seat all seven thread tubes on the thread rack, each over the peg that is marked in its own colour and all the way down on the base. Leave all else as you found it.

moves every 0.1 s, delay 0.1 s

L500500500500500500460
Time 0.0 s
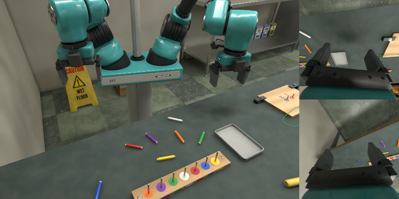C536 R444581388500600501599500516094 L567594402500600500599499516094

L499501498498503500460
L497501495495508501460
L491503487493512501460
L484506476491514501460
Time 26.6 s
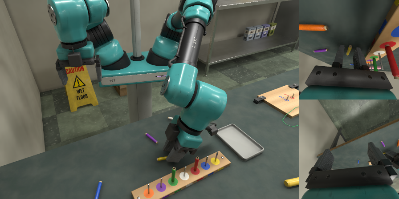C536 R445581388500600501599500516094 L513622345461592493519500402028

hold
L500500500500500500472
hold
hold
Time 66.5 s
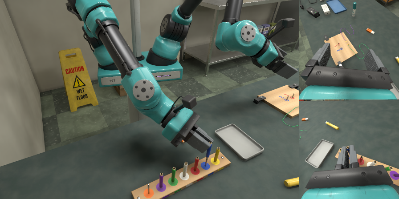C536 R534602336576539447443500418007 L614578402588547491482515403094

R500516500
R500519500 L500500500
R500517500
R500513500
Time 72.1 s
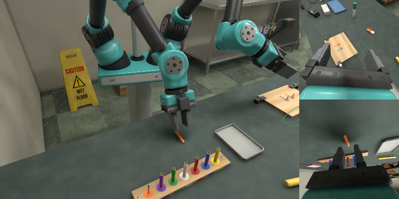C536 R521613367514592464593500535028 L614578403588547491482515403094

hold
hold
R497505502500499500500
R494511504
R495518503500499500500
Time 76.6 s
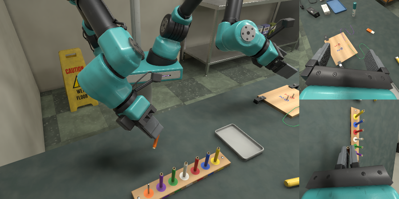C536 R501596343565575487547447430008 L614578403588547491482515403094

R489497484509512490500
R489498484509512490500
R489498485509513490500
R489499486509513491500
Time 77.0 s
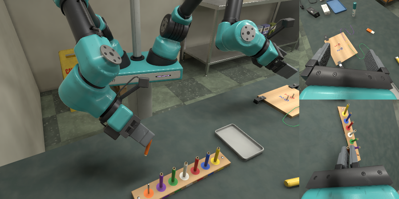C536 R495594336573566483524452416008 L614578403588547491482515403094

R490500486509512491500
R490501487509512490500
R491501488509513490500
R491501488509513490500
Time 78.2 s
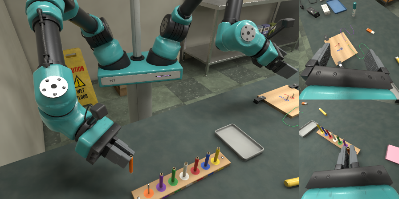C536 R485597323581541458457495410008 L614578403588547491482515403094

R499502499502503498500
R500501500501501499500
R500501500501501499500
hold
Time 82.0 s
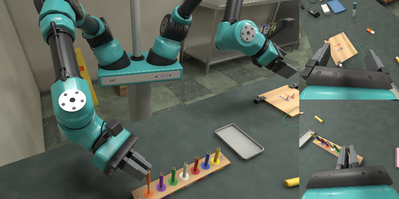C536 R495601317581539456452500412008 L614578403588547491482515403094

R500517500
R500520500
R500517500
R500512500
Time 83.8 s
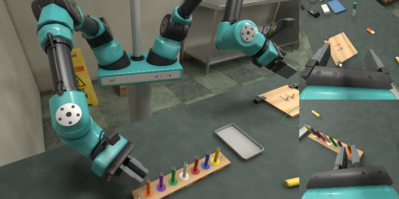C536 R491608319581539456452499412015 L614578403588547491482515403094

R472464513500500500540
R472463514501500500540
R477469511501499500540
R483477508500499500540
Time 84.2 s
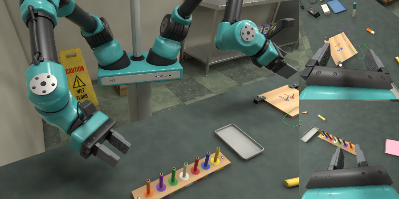C536 R478591326581539455452500412041 L614578403588547491482515403094

R491488505500500500540
R497495502500500500539
hold
hold
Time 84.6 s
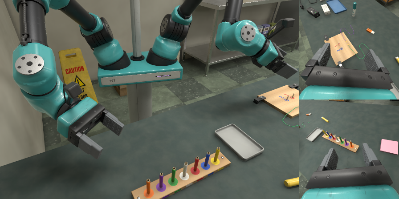C536 R475587328581539456452500412077 L614578403588547491482515403094

hold
hold
hold
hold
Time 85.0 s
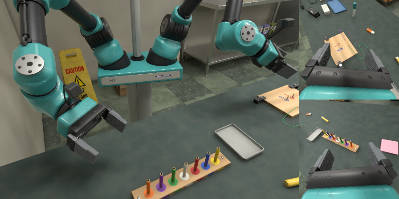C536 R475587328581539456452500412094 L614578403588547491482515403094

hold
hold
hold
hold
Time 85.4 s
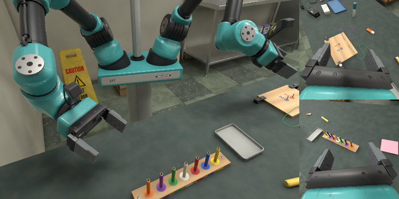C536 R475587328581539456452500412094 L614578403588547491482515403094

hold
hold
hold
hold
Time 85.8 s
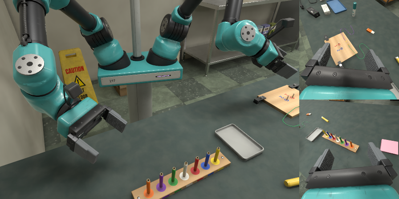C536 R475587328581539456452500412094 L614578403588547491482515403094

done
